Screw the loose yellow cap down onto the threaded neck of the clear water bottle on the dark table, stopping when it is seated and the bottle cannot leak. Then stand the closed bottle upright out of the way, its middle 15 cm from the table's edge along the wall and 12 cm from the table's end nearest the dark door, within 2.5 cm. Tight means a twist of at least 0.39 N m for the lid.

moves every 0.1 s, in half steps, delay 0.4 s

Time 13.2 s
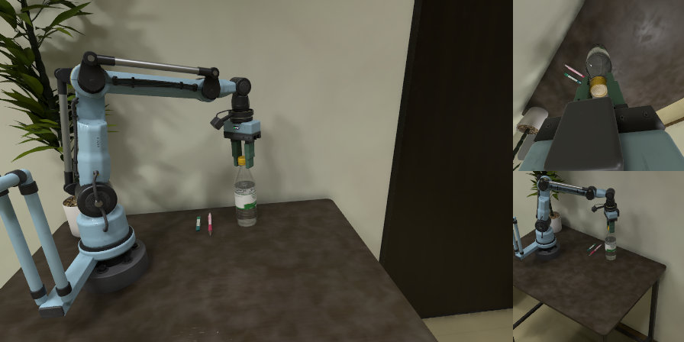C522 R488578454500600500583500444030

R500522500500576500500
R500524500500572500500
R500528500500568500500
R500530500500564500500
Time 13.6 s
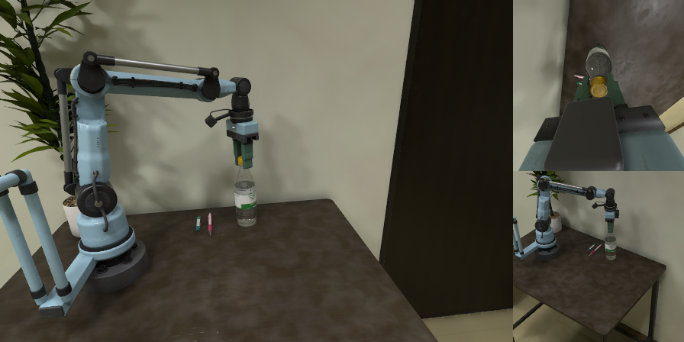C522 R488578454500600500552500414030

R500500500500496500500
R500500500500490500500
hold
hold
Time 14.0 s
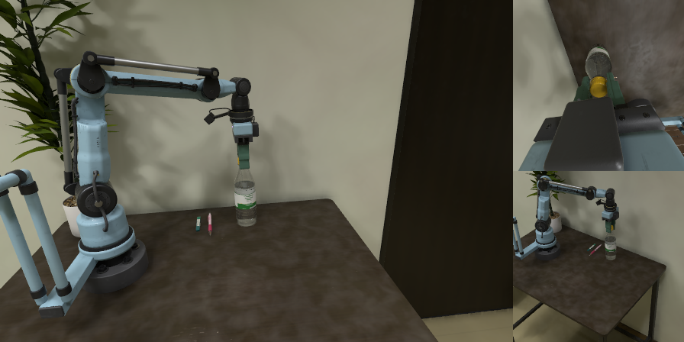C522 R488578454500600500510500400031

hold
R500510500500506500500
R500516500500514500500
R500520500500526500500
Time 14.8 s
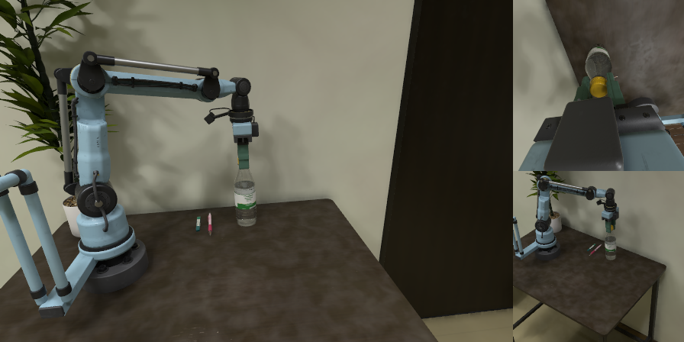C522 R488578454500600500506500400030

hold
hold
hold
R500510500500506500500
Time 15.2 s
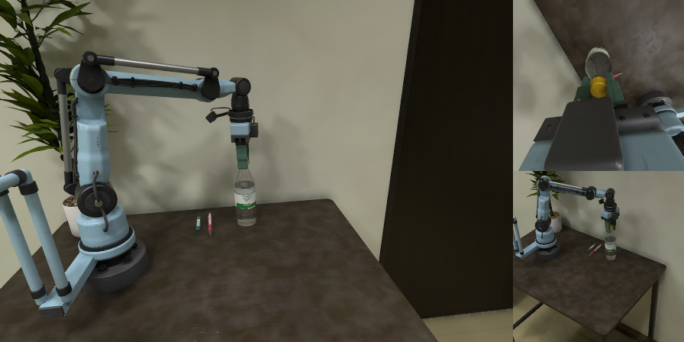C522 R488578454500600500505500400030

R500516500500514500500
R500520500500526500500
R500522500500540500500
R500524500500550500500
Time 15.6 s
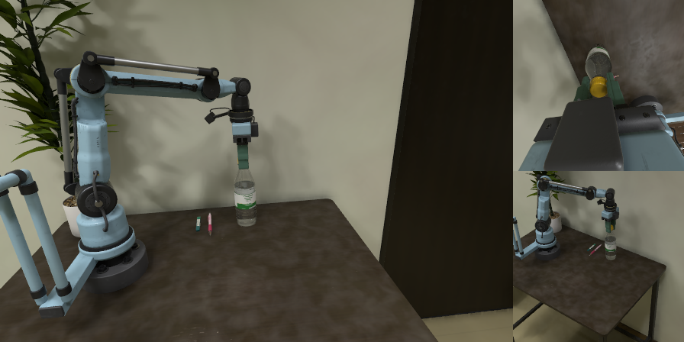C522 R488578454500600500505500400030

R500528500500558500500
R500530500500562500500
R500500500500496500500
R500500500500480500500
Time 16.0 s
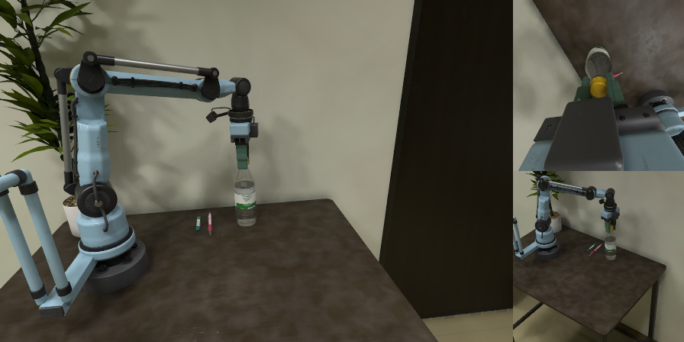C522 R488578454500600500488500401030

hold
hold
hold
R500500500500500500512
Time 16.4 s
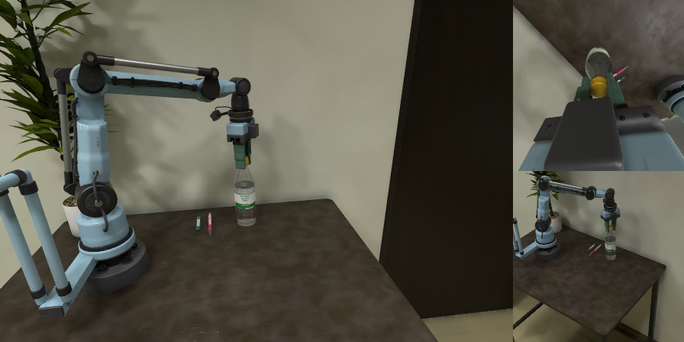C522 R488578454500600500473500404030

hold
hold
hold
hold
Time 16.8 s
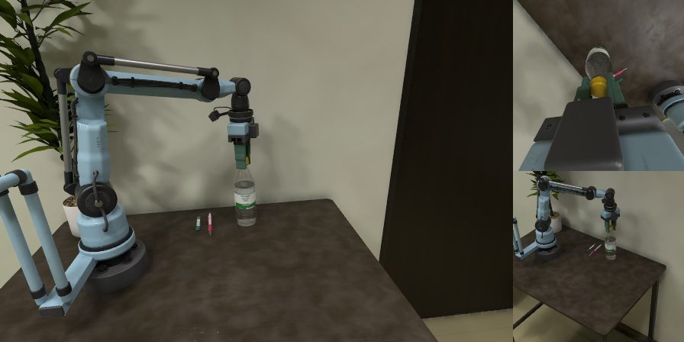C522 R488578454500600500474500403030

hold
R500500500499500497500
R503500499496488483500
R507498498494476466500
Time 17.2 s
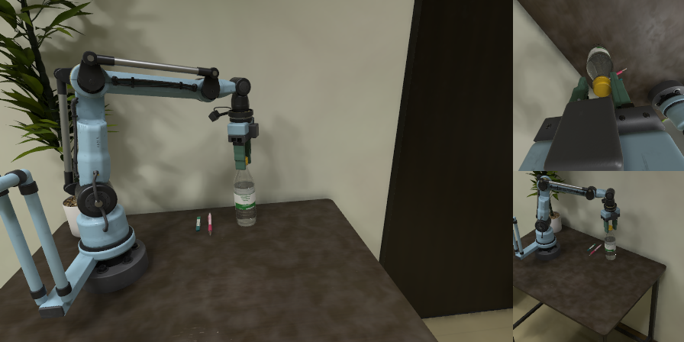C522 R488578454500600500474500403042

R509496499492462448500
R510492502495456436500
R507490503499452431500
R507490503504452433500
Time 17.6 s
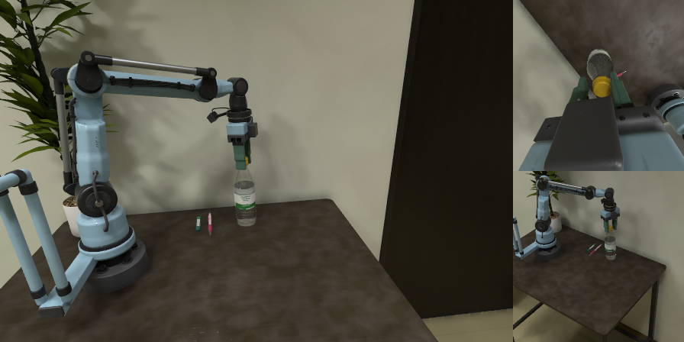C522 R488578454506600498479500402042

R505492504507458443500
R503492503508466456460
R501494503506482474460
R500498500502492488460
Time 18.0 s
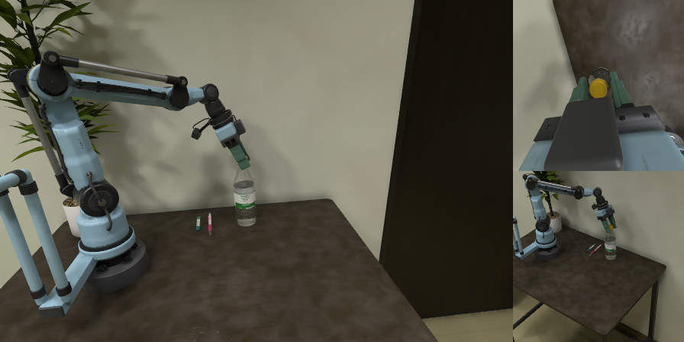C522 R490576455551586507512500401042

R500500500501498498460
hold
hold
R502498501
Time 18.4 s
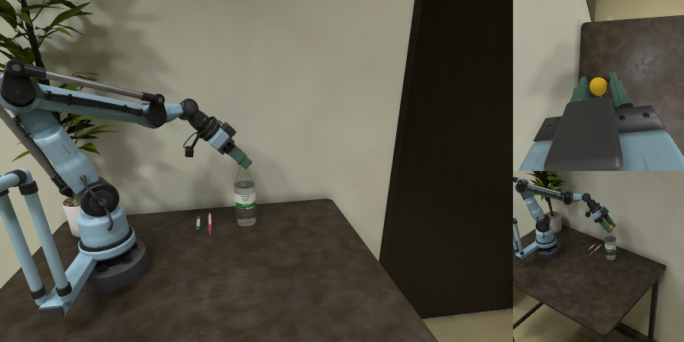C522 R490575455565573519527500404033

R502484501500502500500
R509466499
R536460497500504500500
R567462492501508498500
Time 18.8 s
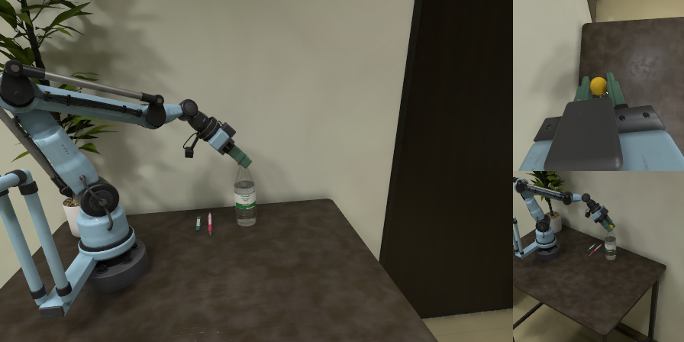C522 R490575455565573519528500404030

R601474489501514498500
R620486488501516498500
R632496486500518500500
R634500485500518500500
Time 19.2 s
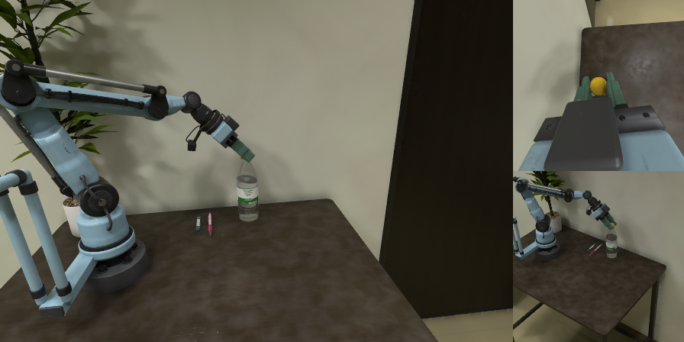C522 R494570455565574518526500403030

R627500487501516498500
R616502489501514498500
R587516491501512498500
R556532494
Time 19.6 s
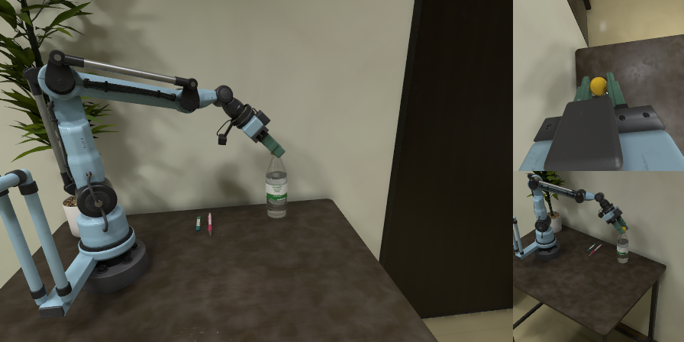C522 R518568452567574511516500401030

R525538497500504500500
R509532499
R500518500
hold
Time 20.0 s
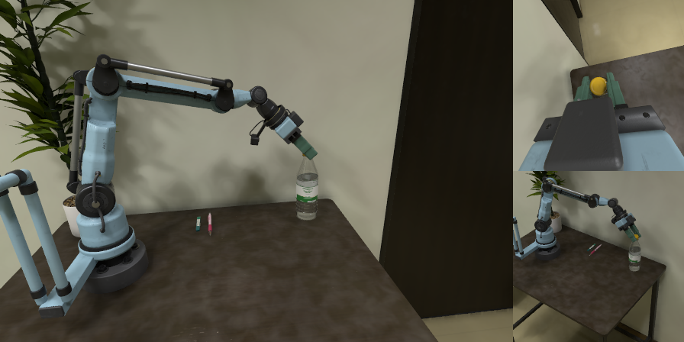C522 R538570450568573505507500400030

R497502501
hold
R500502500500500500500
R500504500500500500526
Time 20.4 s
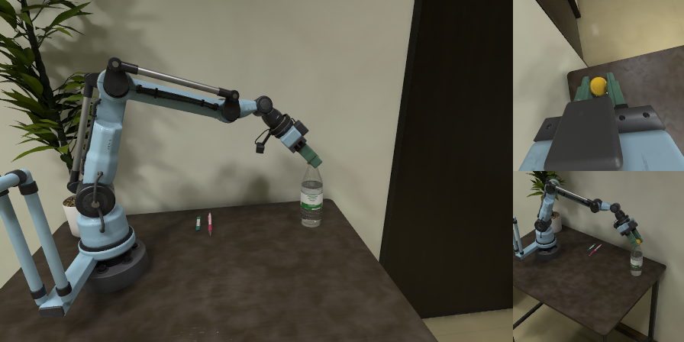C522 R540575450568573504505500400030

hold
hold
hold
hold
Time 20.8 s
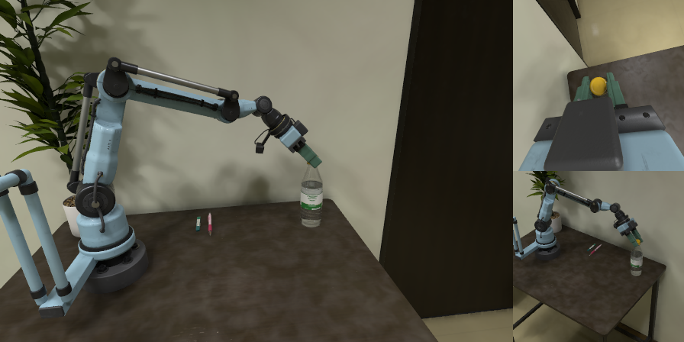C522 R540575450568573504506500400030

hold
R492490499500500500506
R477474500
R456452498500500500512
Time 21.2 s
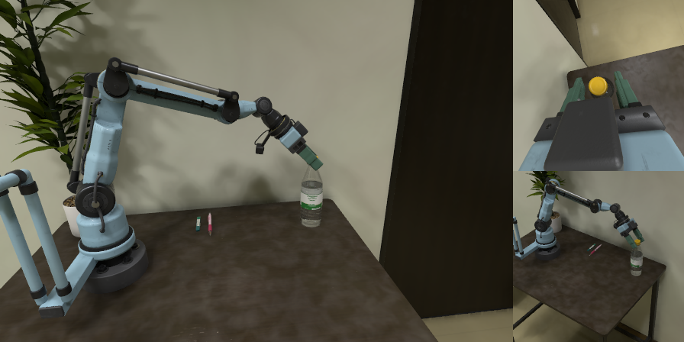C522 R540576450568573504505500400056

R439434498
R435430496500500500505
R443442497
R465462497
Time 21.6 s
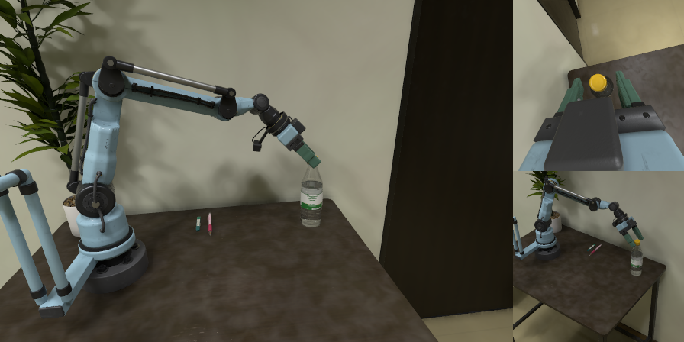C522 R536571450568573504505500400075

R483482500
hold
hold
hold
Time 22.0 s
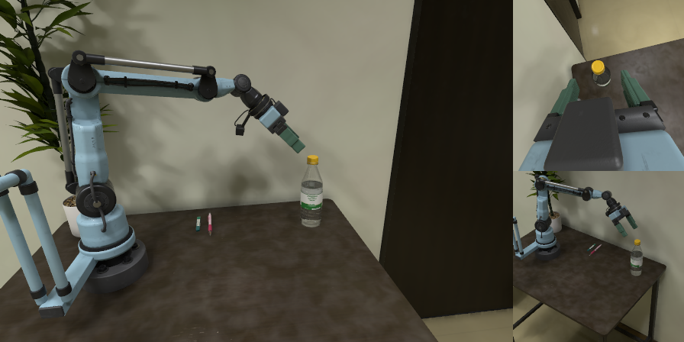C522 R525560449568573504505500400080

hold
hold
hold
hold
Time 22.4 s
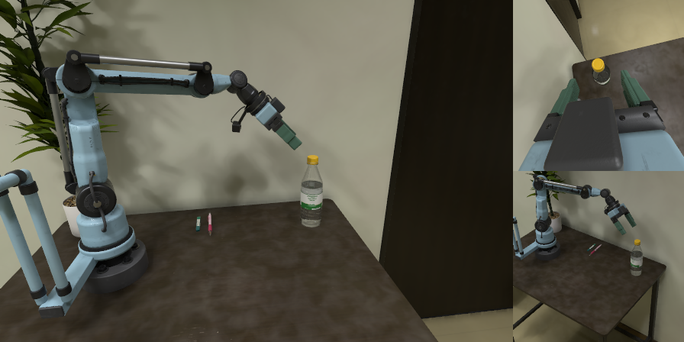C522 R525559449568573504505500400080

hold
hold
hold
hold
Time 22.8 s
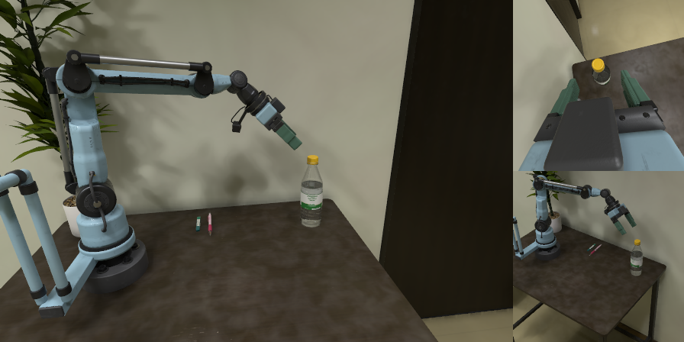C522 R525559449568573504505500400080

hold
hold
hold
hold
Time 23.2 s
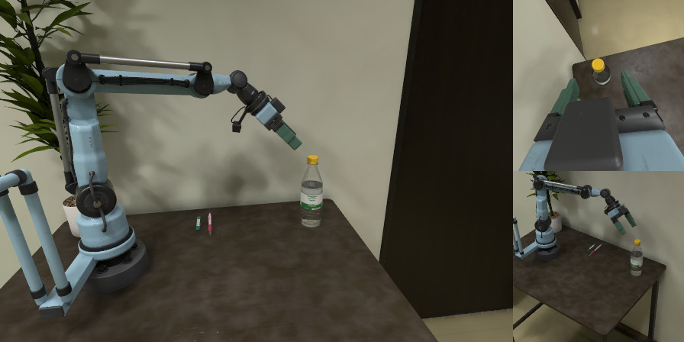C522 R525559449568573504505500400080

done
